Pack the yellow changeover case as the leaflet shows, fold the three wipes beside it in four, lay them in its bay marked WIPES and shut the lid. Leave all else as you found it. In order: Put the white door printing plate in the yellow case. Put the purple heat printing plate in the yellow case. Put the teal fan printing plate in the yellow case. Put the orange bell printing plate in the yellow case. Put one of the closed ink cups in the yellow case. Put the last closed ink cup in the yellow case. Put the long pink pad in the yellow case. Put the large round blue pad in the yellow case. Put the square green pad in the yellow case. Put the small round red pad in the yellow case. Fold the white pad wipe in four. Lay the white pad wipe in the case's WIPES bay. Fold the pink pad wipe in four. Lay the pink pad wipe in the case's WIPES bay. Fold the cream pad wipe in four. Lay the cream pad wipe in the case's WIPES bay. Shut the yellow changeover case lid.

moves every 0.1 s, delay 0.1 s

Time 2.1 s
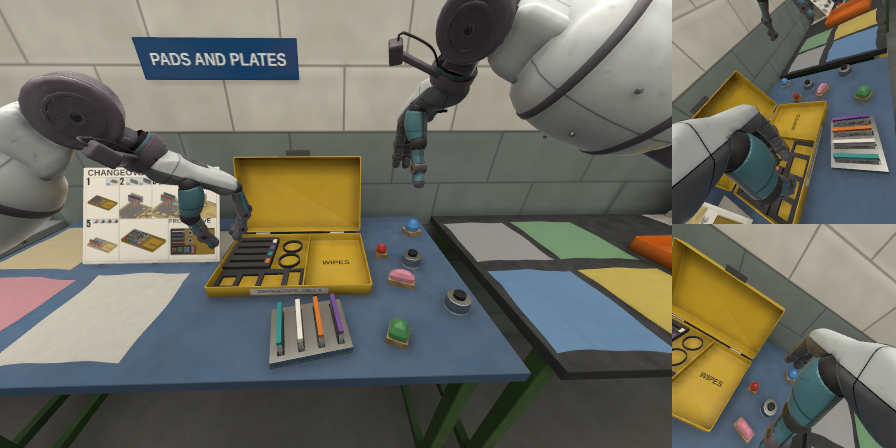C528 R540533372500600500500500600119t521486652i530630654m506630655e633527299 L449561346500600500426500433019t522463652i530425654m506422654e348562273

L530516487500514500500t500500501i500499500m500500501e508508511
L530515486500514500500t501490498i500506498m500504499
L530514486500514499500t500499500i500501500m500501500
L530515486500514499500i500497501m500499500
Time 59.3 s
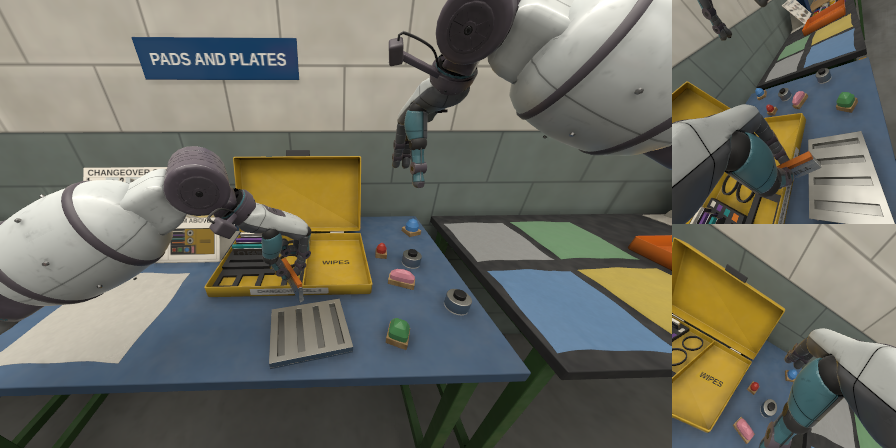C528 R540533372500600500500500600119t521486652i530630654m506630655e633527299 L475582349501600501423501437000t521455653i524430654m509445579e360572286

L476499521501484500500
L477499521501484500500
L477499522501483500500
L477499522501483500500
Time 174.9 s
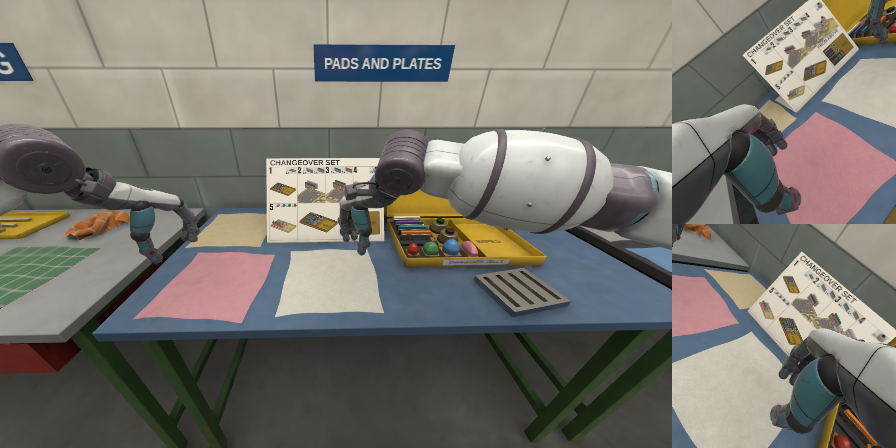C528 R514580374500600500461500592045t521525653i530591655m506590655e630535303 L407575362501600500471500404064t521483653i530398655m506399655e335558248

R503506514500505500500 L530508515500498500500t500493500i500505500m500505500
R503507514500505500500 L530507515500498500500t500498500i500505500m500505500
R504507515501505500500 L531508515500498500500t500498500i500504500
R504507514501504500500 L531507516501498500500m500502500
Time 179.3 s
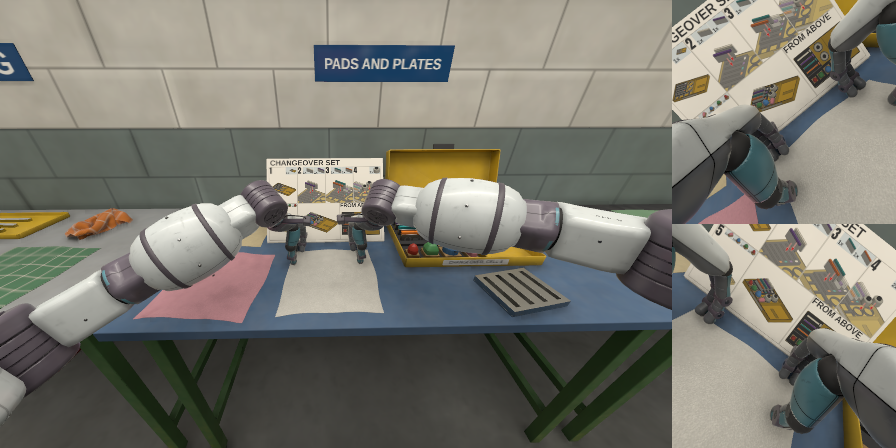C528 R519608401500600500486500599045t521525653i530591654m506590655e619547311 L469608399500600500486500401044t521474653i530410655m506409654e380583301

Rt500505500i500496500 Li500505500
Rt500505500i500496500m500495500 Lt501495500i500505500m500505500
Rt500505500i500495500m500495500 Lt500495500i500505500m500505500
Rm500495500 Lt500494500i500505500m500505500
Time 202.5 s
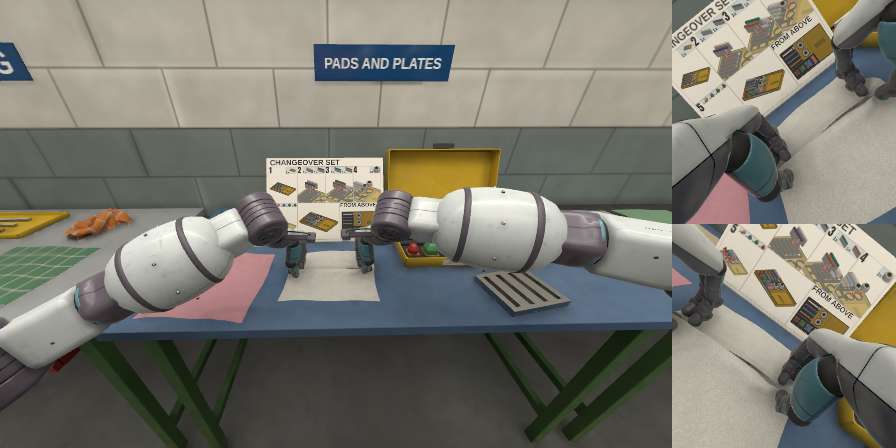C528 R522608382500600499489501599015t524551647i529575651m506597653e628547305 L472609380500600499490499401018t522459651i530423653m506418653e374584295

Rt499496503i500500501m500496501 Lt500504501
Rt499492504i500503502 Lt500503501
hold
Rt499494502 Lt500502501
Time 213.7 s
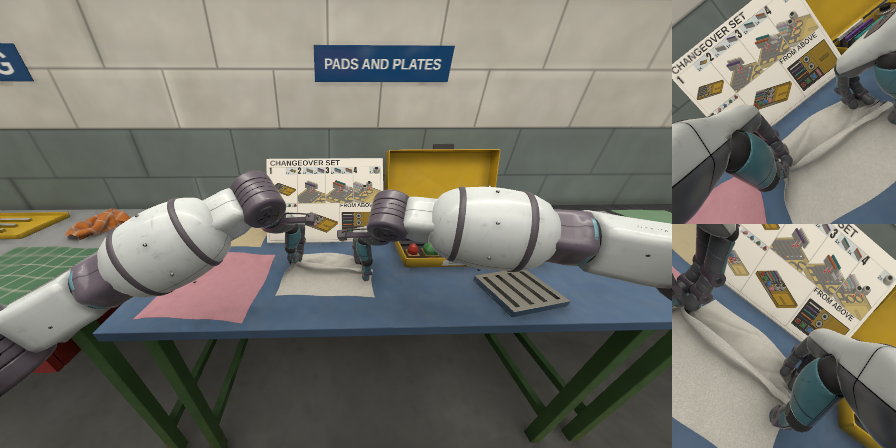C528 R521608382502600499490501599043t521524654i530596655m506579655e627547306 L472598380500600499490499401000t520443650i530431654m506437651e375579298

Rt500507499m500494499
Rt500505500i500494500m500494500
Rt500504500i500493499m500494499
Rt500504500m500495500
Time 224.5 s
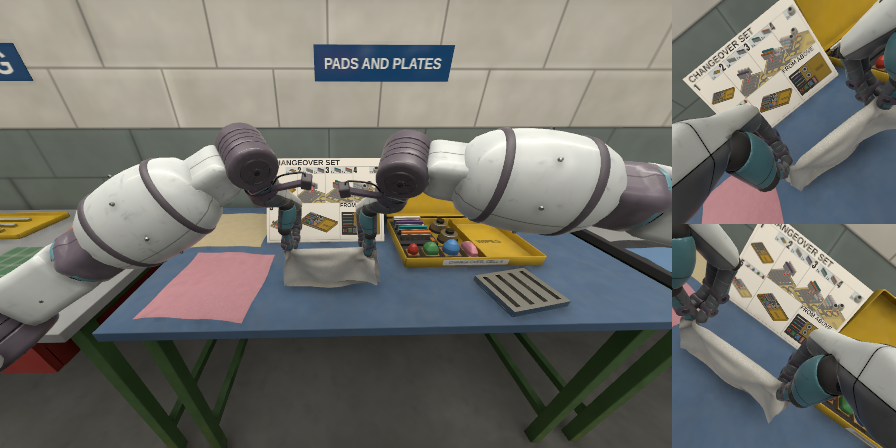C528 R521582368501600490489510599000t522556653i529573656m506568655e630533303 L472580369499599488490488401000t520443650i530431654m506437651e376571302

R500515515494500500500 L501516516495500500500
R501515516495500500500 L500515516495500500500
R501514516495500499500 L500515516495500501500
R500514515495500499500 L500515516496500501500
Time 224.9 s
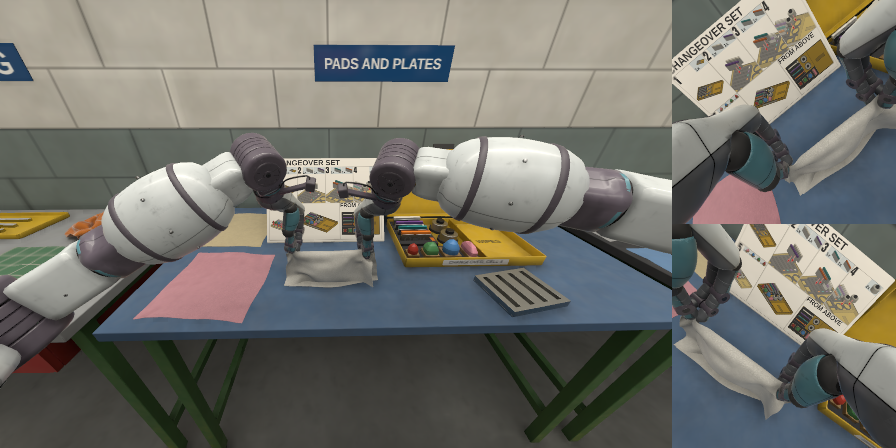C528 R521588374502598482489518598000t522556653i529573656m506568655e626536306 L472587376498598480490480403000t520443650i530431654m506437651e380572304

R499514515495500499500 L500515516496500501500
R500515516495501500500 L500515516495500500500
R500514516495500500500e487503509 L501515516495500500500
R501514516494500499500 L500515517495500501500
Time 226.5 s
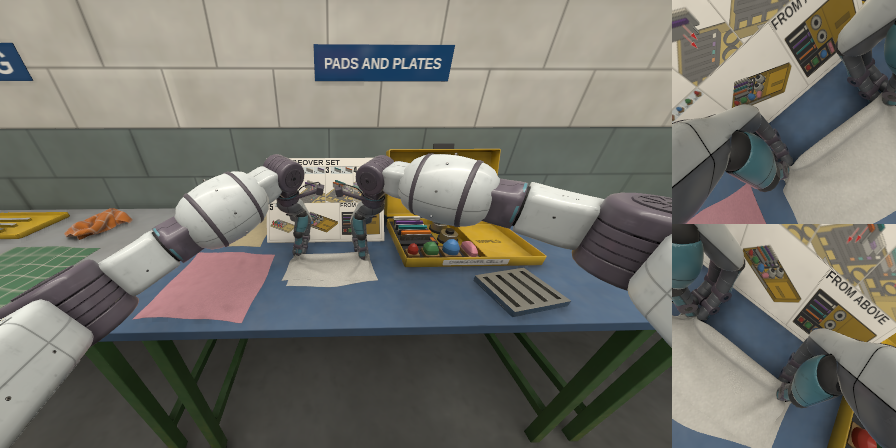C528 R521605395504590457490543590000t522556653i529573656m506568655e607544318 L472605398495590458491457410000t520443650i530432654m506437651e397573315

Rt503526488
Rt502515493i501486494m500497497 Lt503494497i500510496m500497501
Rt500493499i501500498m500508499 Lt502512502i500494500m500491501
Rt500481500i501511499m500513499 Lt502521503i500485500m500485502
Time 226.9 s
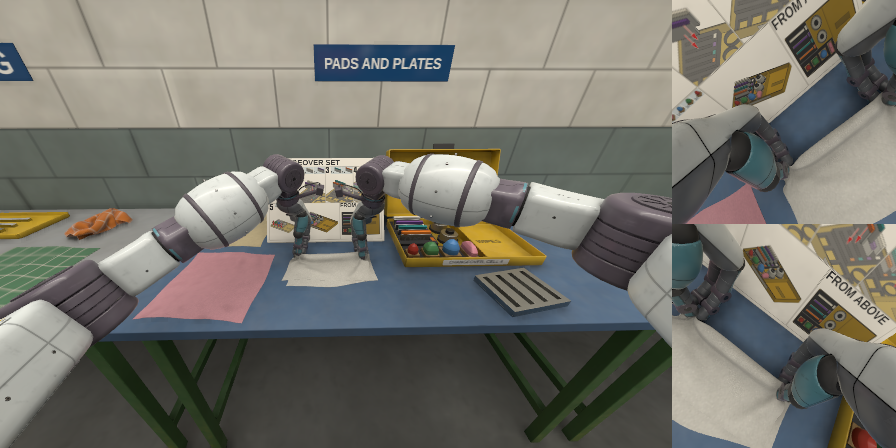C528 R521605395505590458490543590000t522555652i530573655m506570654e608544318 L472605398495591458491458410000t520444650i530431654m506435652e397573315

Rt500479500i500512499m500516500 Lt502525504i500483501
Rt499479501m500511501 Li500488500m500486502
Rt499490500i500504500m500505501 Li500496500
Lt499502500
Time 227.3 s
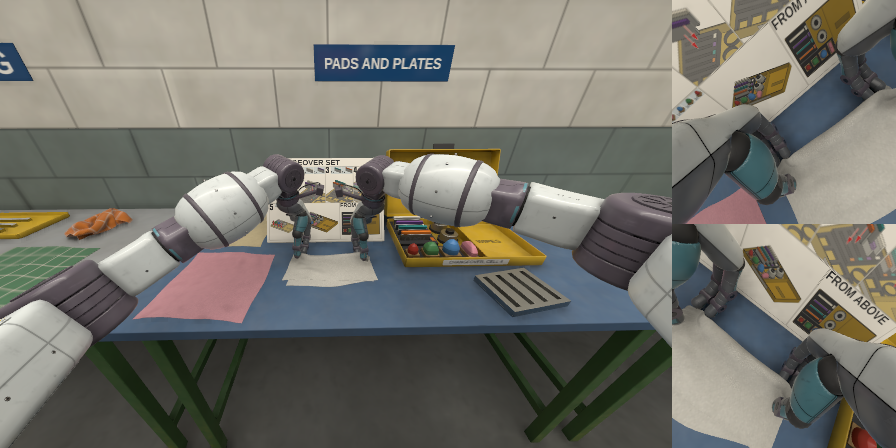C528 R521605395505591458490543590031t522533653i530585654m506585654e608544318 L472605398495591458491458410030t522468653i530415655m506419654e397573315

hold
Ri500499500m500499500
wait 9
R500498502501500500500 L499498502
R501495505502499500500 L499495505501501499500
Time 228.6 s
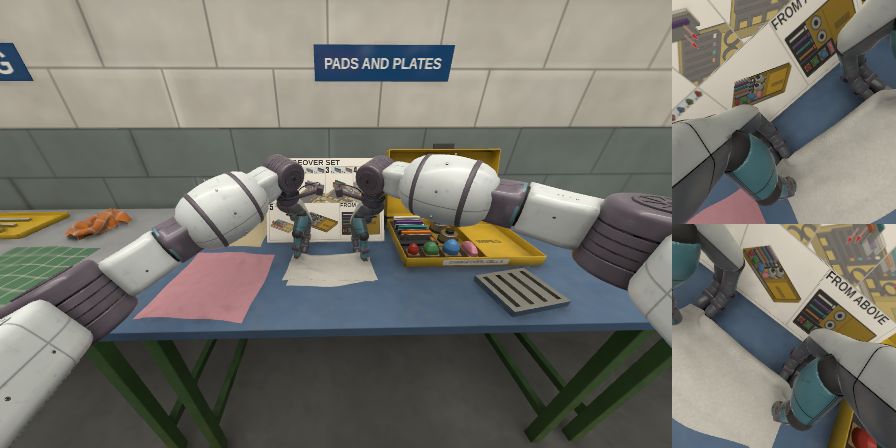C528 R521605395505591458490542590032t521531653i530584654m506584654e608544318 L472605398495591458491458410033t521468653i530415654m506415655e397573315

R502491506502498500500e501493499 L499492506503503499500
R502489505503496500500e503492498 L498490505504504500500
R502488502504495501500e506494497 L498488503504504500500
R502489500505495501500 L499488501504505499500
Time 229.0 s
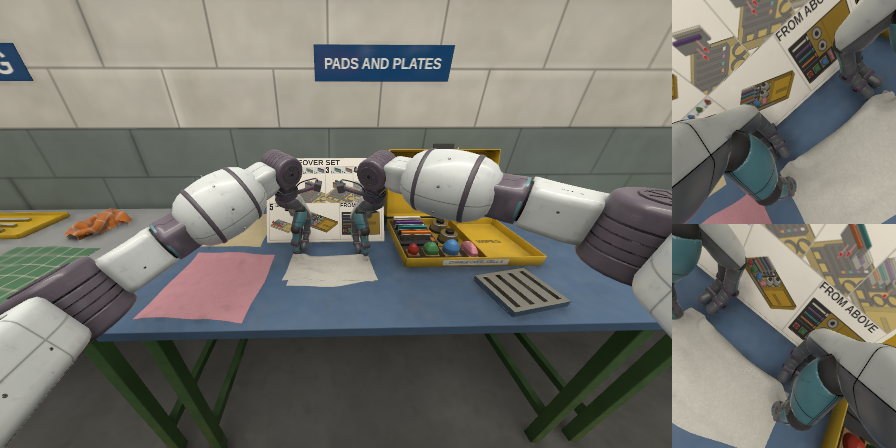C528 R522601397506592462486539591032t521531653i530584654m506584654e608541318 L471602401494592462487461409033t521468653i530415654m506415655e397571315

R502488499505495501500 L499488499505506499500
R501488499504495501500 L498489499505505499500
R501491498503496501500 L498491500503504499500
R501495499502497500500 L499494500502503499500
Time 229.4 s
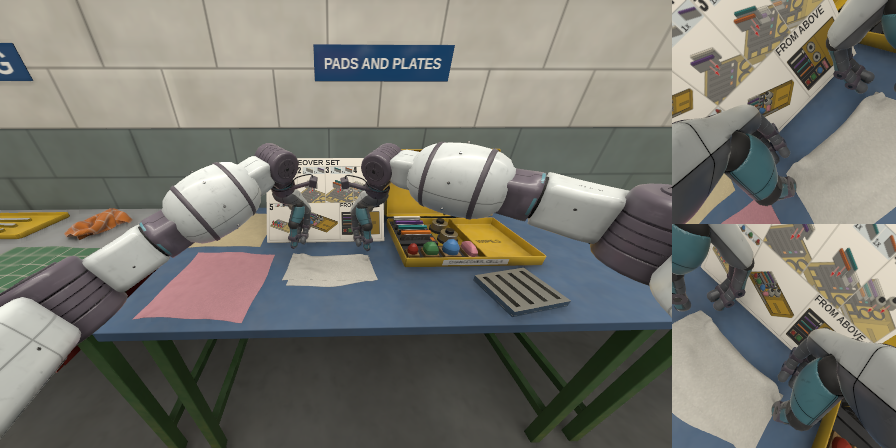C528 R523596397507595469479532592032t521531653i530584654m506584654e612540316 L470596401492595469478468408033t521468653i530415654m506415655e394570314

R501498500501498500500
hold
hold
hold
R500500499500498501500t500496500i500505500m500505500 L501499499500502500500t500503500i500497500m500497500
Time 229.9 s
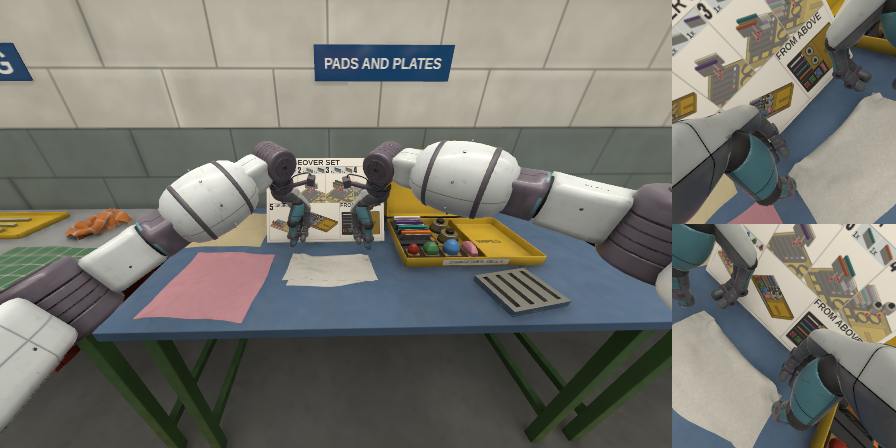C528 R523595397508595470477531592032t521531653i530584654m506584654e613539315 L470596401493595470477469408033t521468653i530415654m506415655e393570313

R500500497501495501500t500492500i500508500m500508500 L501499499501505499500t500507500i500494500m500493500
R499499495502492502500t500489500i500511500m500511500 L502499499501509498500t500510500i500491500m500490500
R498498493502489502500t500489500i500511500m500511500 L502499498502511498500t500511500i500489500m500489500
R498498492502486502500t500489500i500511500m500511500 L502498497502514498500t500511500i500489500m500489500
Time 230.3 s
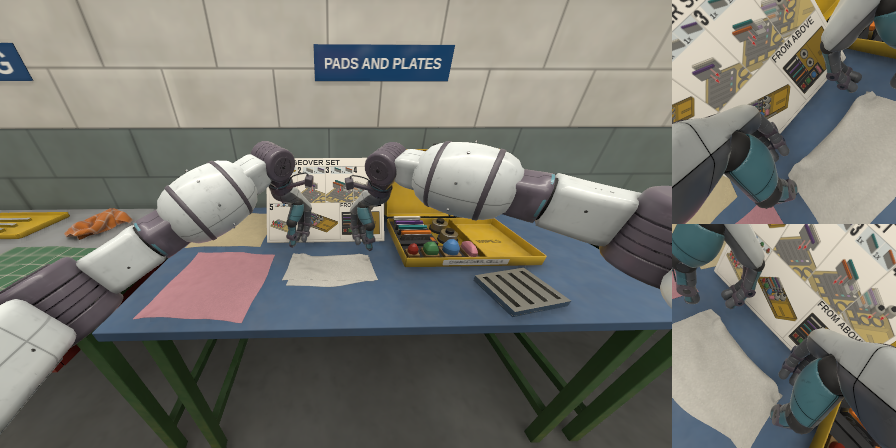C528 R523595396508596472468529590050t521523653i530593654m506594654e615541314 L471595401491596472468471410048t521476653i530408655m506407655e392571313

R498498491502485503500t500488500i500511500m500511500e511502493 L502498497502515497500t500512500i500489500m500489500
R498498491502485503500t500488500i500511500m500511500 L502498497502515497500t500512500i500489500m500489500
R498498491502485503500t500488500i500511500m500511500 L502498497502515497500t500512500i500489500m500489500
R498499491502484503500t500491500i500509500m500509500 L502498497502516497500t500511500i500490500m500490500
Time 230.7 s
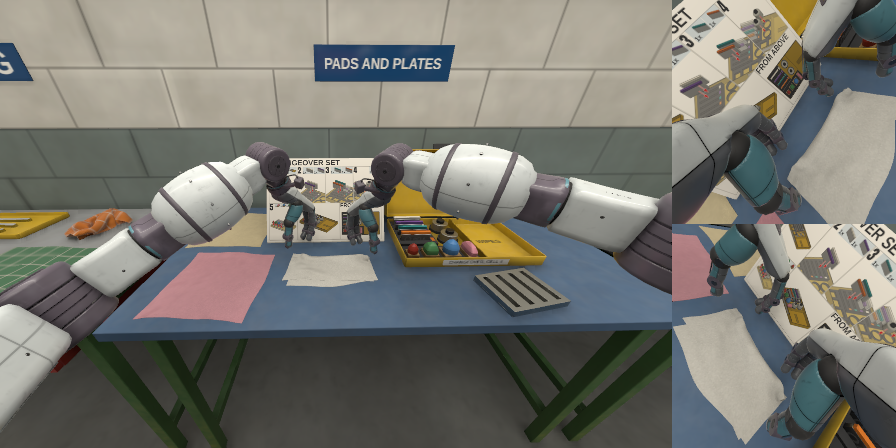C528 R522594392511597478448524582078t521509653i530607655m506607655e619542312 L472595399489597478448475418076t521490653i530394655m506393655e391572312

R499498491502484504500 L502498498502516496500
R499498491501485504500 L503497497502516496500
R498498491502485503500 L503498497502515497500e498500499
R498498491502484503500 L503498497502515497500
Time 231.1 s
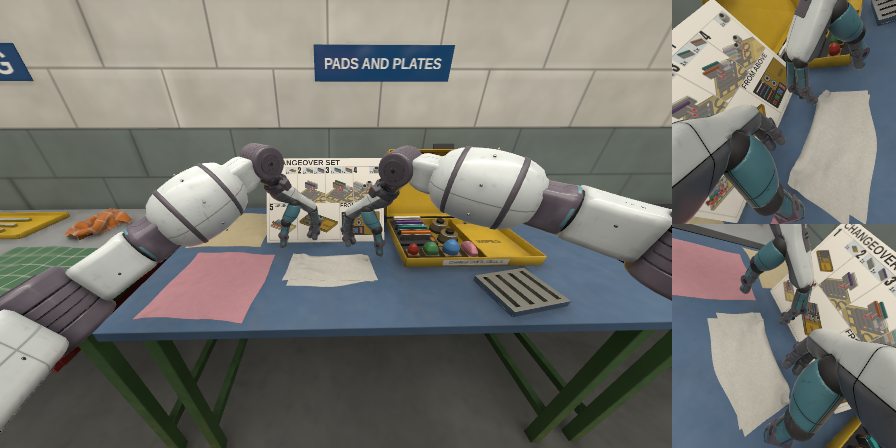C528 R521594389510598483431519570092t521502653i530614655m506614655e622545310 L473594399490598483431480430093t521499653i530386655m506386655e390573311

R498498491502484503500e504504497 L502498497502515497500
R498498491502485503500e504503497 L502499497502516497500
R498499491502485503500 L502498497502516497500
R499499491501485503500 L502498497502515497500
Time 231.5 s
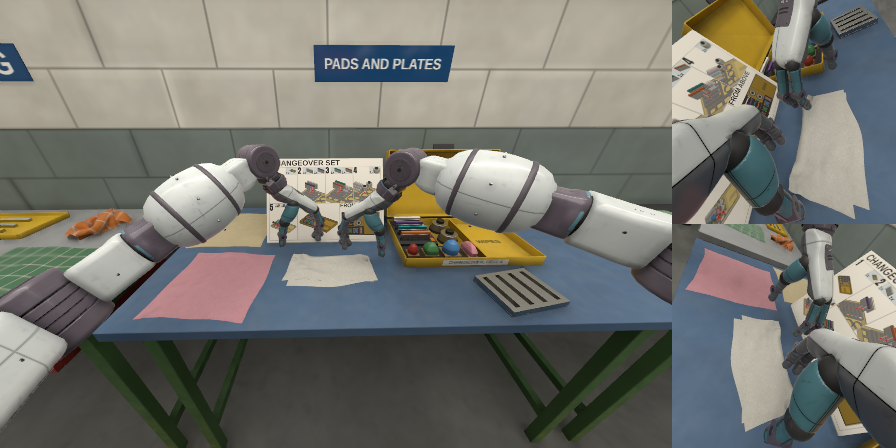C528 R520593385509599490415513550093t521501653i530614655m506614654e624548308 L474593397491599489415487450093t521499653i530386655m506385655e390574310

R499498491501485503500 L502498498502515497500
R499498491502484503500 L502498498501515497500
R499499491502484503500 L502498497501516497500
R499499491502485503500 L502498497502516497500
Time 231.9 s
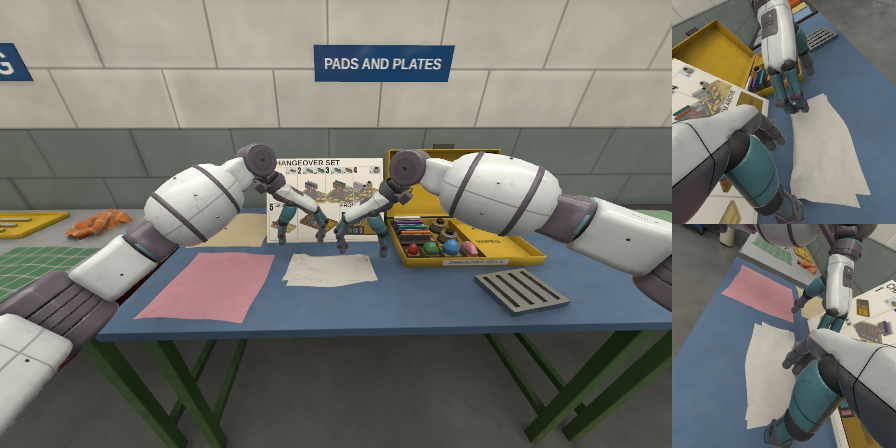C528 R520592381507600494406509532093t521501653i530614655m506614654e625551307 L475592397493600494406491468093t521499653i530386655m506385655e391575311

R498498492502485503500e500503500 L502498497502515497500
R498498492501486503500 L502498498502514498500
R499499493501487502500 L502498498502512498500
R499499494501490502500 L501499499501509498500
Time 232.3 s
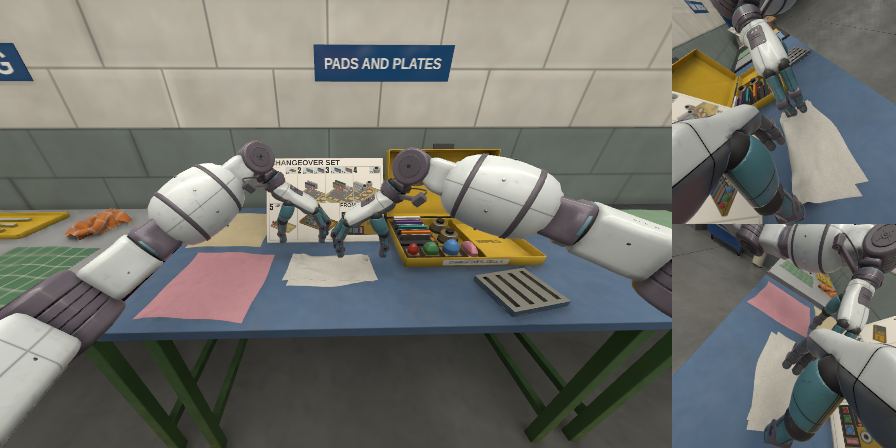C528 R519591378503600499401504511093t521501653i530614655m506614654e625553307 L476591396496600498401496489093t521499653i530386655m506385655e393576312

R499499496500494501500 L500500499500506499500
R500500498500497500500 L500500499500504500500
R500500500
hold
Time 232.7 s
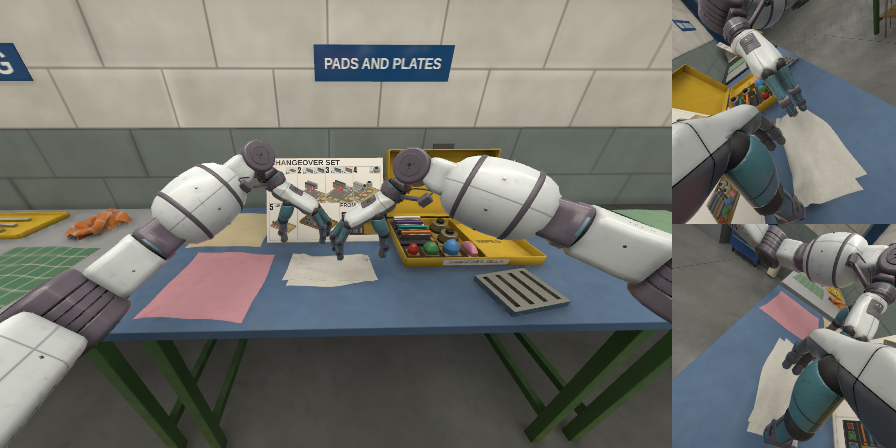C528 R519591376502600500400502500093t521501653i530614655m506614654e625554307 L476591395498600500400498500093t521499653i530386655m506385655e395576313

hold
R497501500 L504502500
R492503499 L508504500
R486506498 L513506500
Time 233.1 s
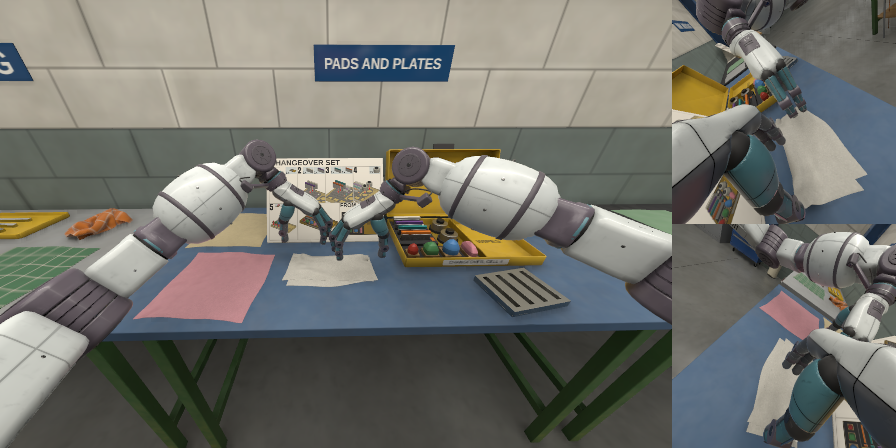C528 R518591376502600500400502500093t521501653i530614655m506614654e625554307 L477591395498600500400498500093t521499653i530386655m506385655e395576313

R481508498501500500500 L517508499e506501503
R477510497 L521510499
R476510497e489502507 L523510499
R475511497501500500500e487502508 L524511499
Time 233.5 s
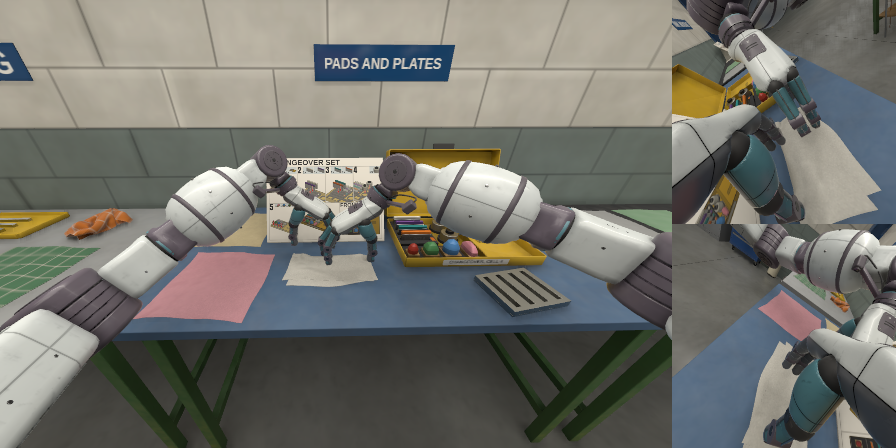C528 R508595375502600501400502500093t521501653i530614655m506614654e620556310 L486595395498600500400498500093t521499653i530386655m506385655e400577315

R475511497e488503507 L523512499
R478515498e489506506 L520516499
R481518499 L516519499
R487520500 L511520499
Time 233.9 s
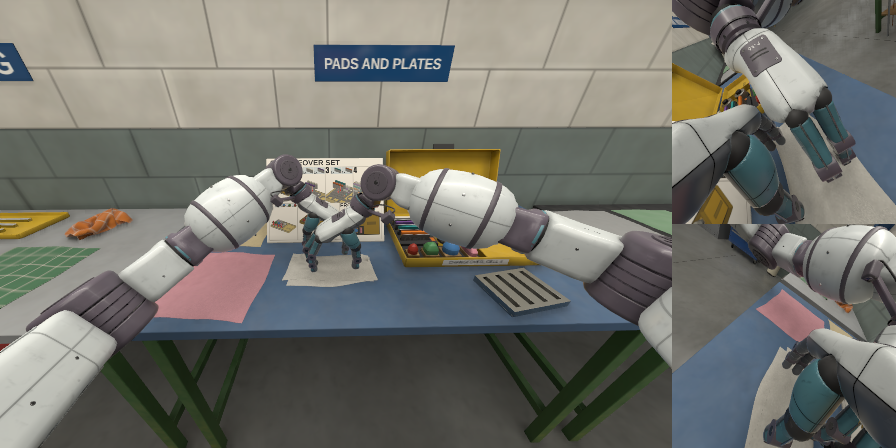C528 R500600374502600502400502500093t521501653i530614655m506614654e615557313 L494601394498600500400498500093t521499653i530386655m506385655e403579316

R493520500 L506519499
R498516500501500501500 L502515500
R500511499 L500511500
R500505500 L500505500
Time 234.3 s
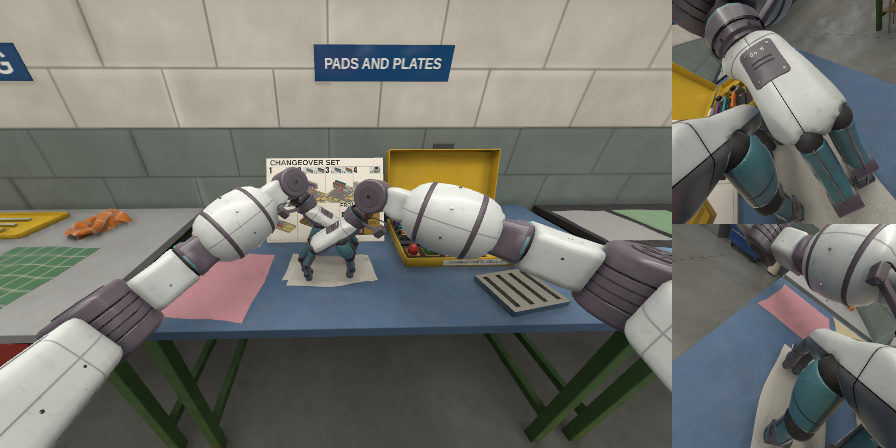C528 R497608374501600502400501500093t521501653i530614655m506614654e613562313 L496608394498600500400498500093t521499653i530386655m506386654e405584315

hold
hold
Li500499500
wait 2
Rm501502501 Lm501499500
R501503500 L499503500
R501504500499500500500 L499504500500500500500
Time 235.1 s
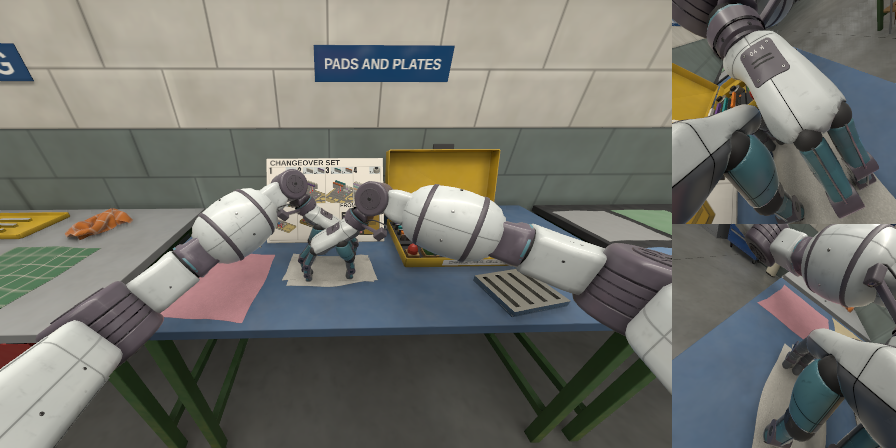C528 R497608375501600503400501500093t521501653i530614655m506614654e613562313 L496608394499600500400499500094t521499653i530385655m506386654e405584315

L499504500500500499500m501499501
R500504500499500500500
Lm500499501
hold
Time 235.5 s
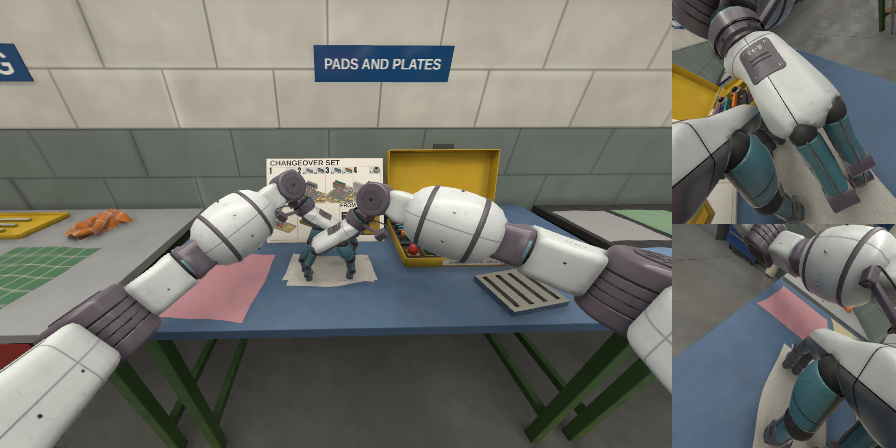C528 R497608375499600502400499501093t521501653i530614655m506615655e614563313 L496609394501600501400501500094t521499653i530385655m506385655e404585314

Rt501500501m500502500 Li499500500
hold
hold
Rt501504500i500496500m500497500 Lt501497500i500503500m500503500
Rt501508500i500493500m500493500 Lt501494500i501507500m500507500
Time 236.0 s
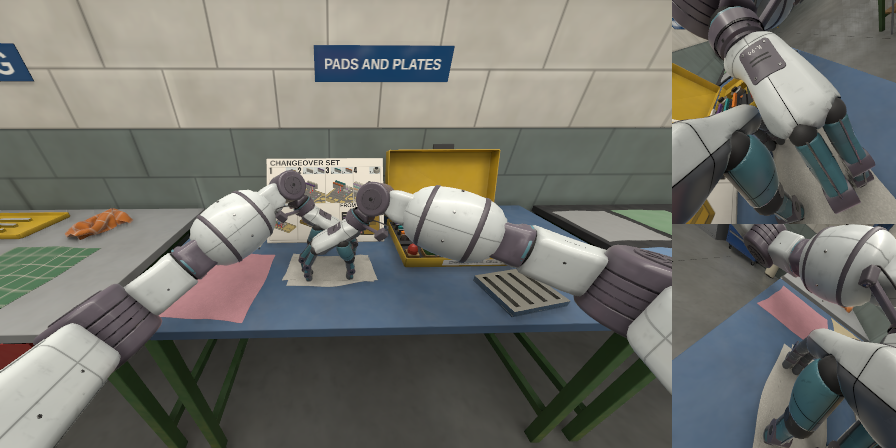C528 R497608375500600502400500501093t521501654i530614655m506615654e614563313 L496609394501600501400501500094t521499653i529385655m506385655e404585314

Rt501510500i500490500m500490500 Lt500491500i501510500m500510500
Rt501511500i500489500m500488500 Lt500489500i500511500m500512500
Rt501511500i500487500m500488500 Lt500489500i500512500m500512500
Rt501511500i500487500m500489500 Lt500489500i500512500m500512500
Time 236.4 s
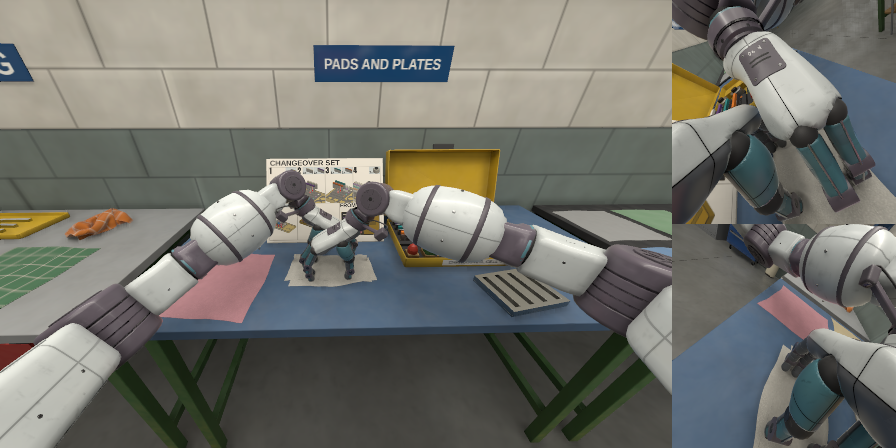C528 R497608375500600502400500500078t521507653i530606654m506605654e613563313 L496608394501600501400501500075t521490653i530395655m506393655e404585314

Rt500511500m500495500 Lt500490500i500505500m500510500
Rt500511500i500495500m500495500 L499504501499500501500t500497500i500505500m500505500
Rt501500500i500499500m500499500 Lt500498500i500504500m500504500
Rt501509499i500493499m500496499 Lt500497500
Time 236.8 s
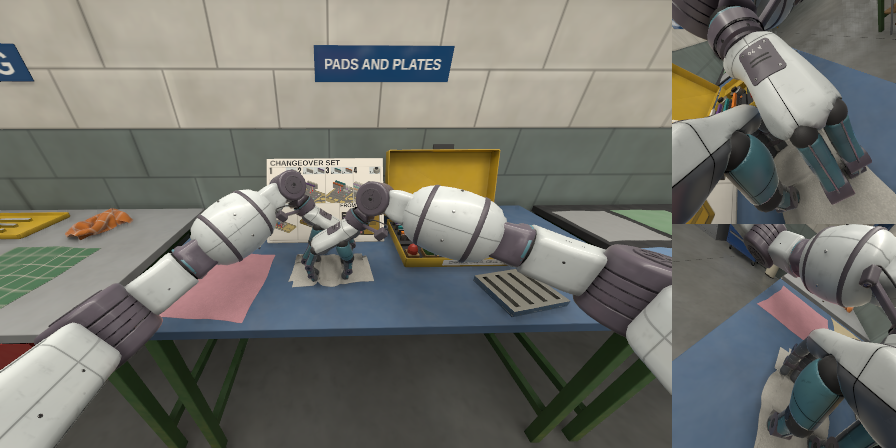C528 R497608375500600502400500500063t521515653i530599655m506596654e613563313 L496608394500600500400500500060t521482653i530402655m506403655e405585314

Rt502520497i499485498m500493498 Lt500496500
Rt502528496i499480497m500490498 Lt500496500i500504500
Rt502525496i500483498m500490499 Lt501486498i500510499m500506499
Rt501514498m500492500 Lt502479496i499515498m500509498
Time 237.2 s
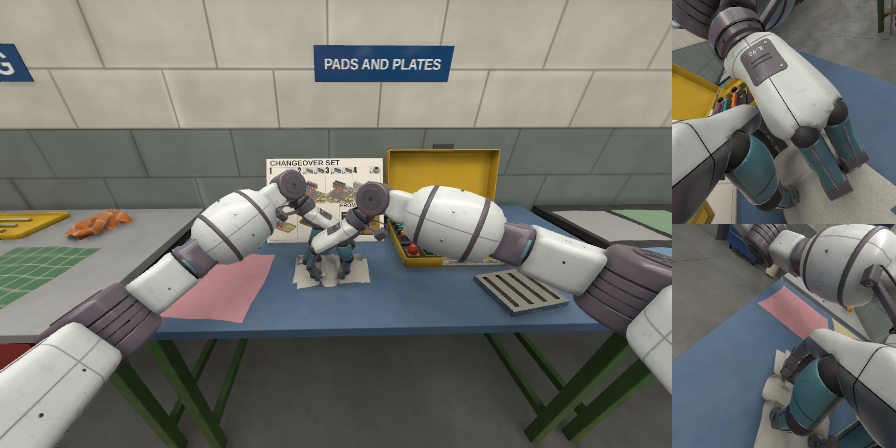C528 R497608375500600502400500500040t521528652i529587653m506589653e613563313 L496608394500600500400500500057t521481654i530403655m506404655e405585314

Rt501502500i500496500m500494500 Lt501484497i499512498
Rt500495502i500498501m500496501 Lt500494499m500505499
Rt499494502i500499501 Lt499502501i500502500m500503500
Rt499494502i500500501 Lt499505502i500500501m500502501
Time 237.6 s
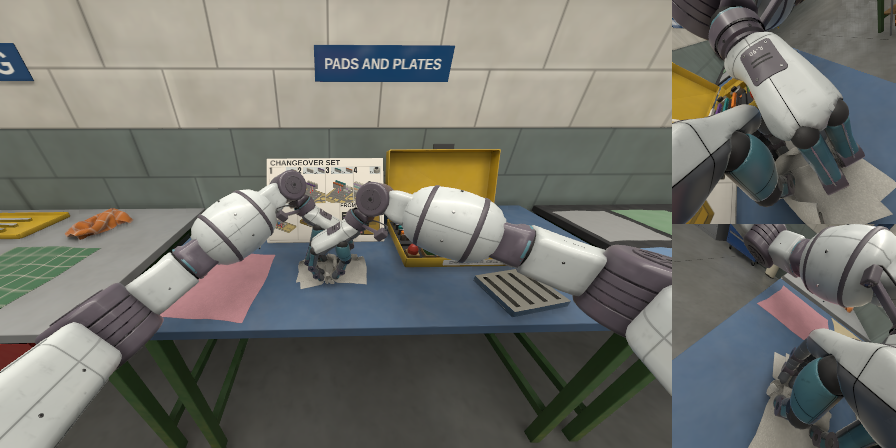C528 R496608374499600502400499500022t522538651i529580653m506581653e614563313 L496609394500600500400500500029t522463651i529415653m506413653e405585314

Ri500499501m500498501 Lt499505502
Lm500502501
Rt500497501
Rm500498500
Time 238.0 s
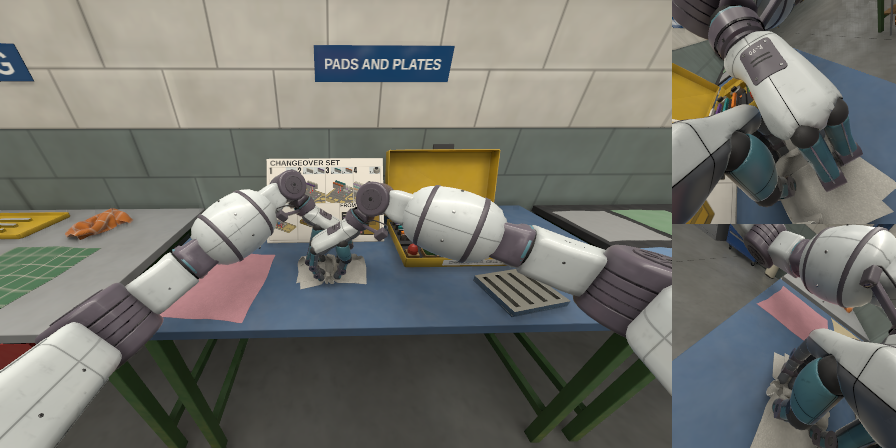C528 R496608375499600502400499500024t522534652i529580654m506578654e614563313 L496609394500600500400500500033t521468653i529415654m506415654e405585314

Lt500501500m500502500
hold
Lt500502500
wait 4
Rt500504499i500496499m500498499 Lt501495499i501503500m500503499
Rt501513497i500490497m500495498 Lt501486497i500509498m500506498
Rt502522494i500484495m500492497 Lt502477494i500515496m501509497
Rt502521493i500484495m500492497 Lt502478494i500515496m501508498
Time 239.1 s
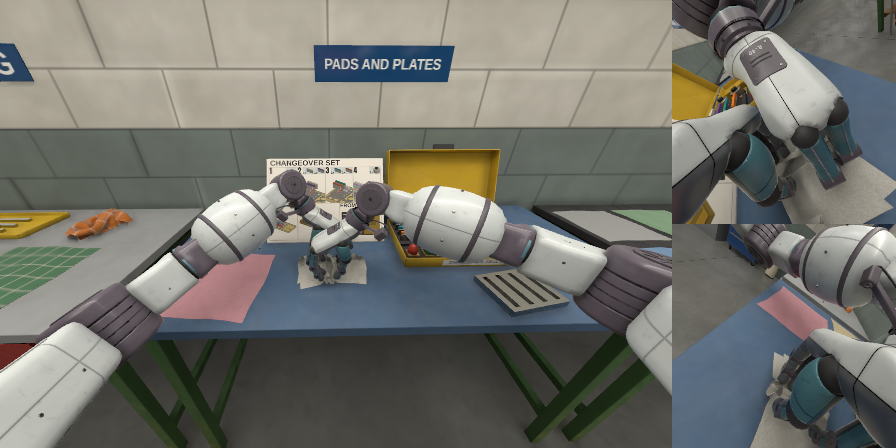C528 R496608374499600502400499500014t522541651i529576653m506574653e614563313 L496609394500600500400500500022t522462651i530420653m506419653e405585314

Rt502516495i500489497m500494498 Lt502484496i500512497m500506499
Ri500492498m500494499 Li500508498m500505499
Rt502510497i500491497 Lt500492497i500508498m500506499
Rt502511497i500490497m500494499 Lt501491497i500509498m500506499
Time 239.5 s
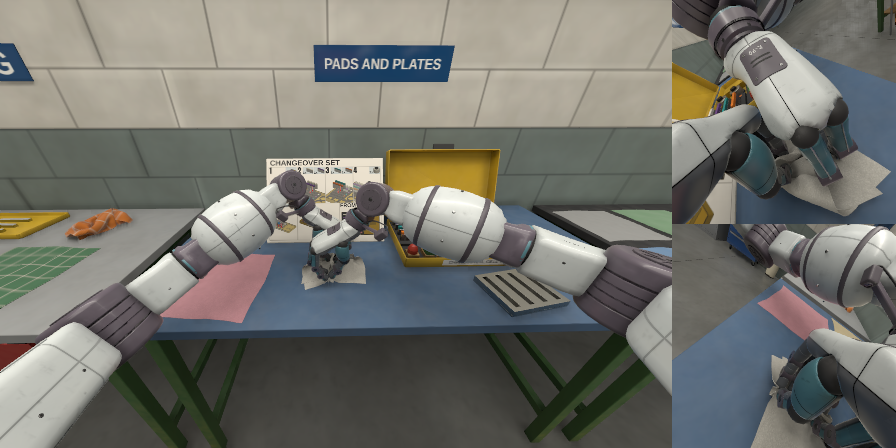C528 R497608374500600502400500500000t522551649i530568652m506570652e614563313 L496609394500600500400500500001t523448648i530428651m506425652e405585314

Rt502513496i500489497m501493498 Lt501490497i500510498m500505500
Rm501493498 Lt501489496i499511497m500505499
Rt502514495i499488496m501492498 Lt501488496i499512497m500506499
Ri499488495m500492497 Lt501486495i499512496m500506498
